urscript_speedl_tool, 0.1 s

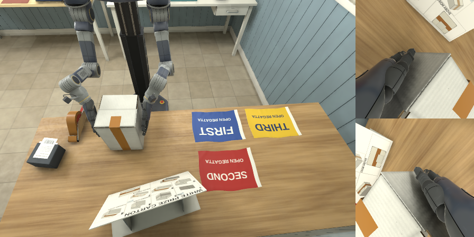R -321 740 457, 93 34 -15, -37 79 -49, 30, tips 55 104 75, 27 143 97, 4 154 102, -17 142 101, -40 123 85. L -213 742 463, -91 34 -25, -42 -80 44, 30, tips 55 -104 75, 26 -143 97, 5 -154 102, -17 -142 102, -40 -124 84. Base. Camera 1745, 3 84 54, 100 -3 0

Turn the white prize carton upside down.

speedl(in_tool([-0.046, -0.005, -0.007, -0.04, 0.19, -0.55]), a=5) # right
rq_move(177) # right
set_thumb([0.000, 0.000, 0.000]) # right
set_index([0.000, 0.000, 0.000]) # right
set_middle([0.000, 0.000, 0.000]) # right
set_ring([0.000, 0.000, 0.000]) # right
set_little([0.000, 0.000, 0.000]) # right
speedl(in_tool([-0.046, 0.010, -0.006, 0.00, 0.23, 0.59]), a=5) # left
rq_move(176) # left
set_thumb([0.000, 0.000, 0.000]) # left
set_index([0.000, 0.000, 0.000]) # left
set_middle([0.000, 0.000, 0.000]) # left
set_ring([0.000, 0.000, 0.000]) # left
set_little([0.000, 0.000, 0.000]) # left
set_base([0.000, 0.000, 0.00])
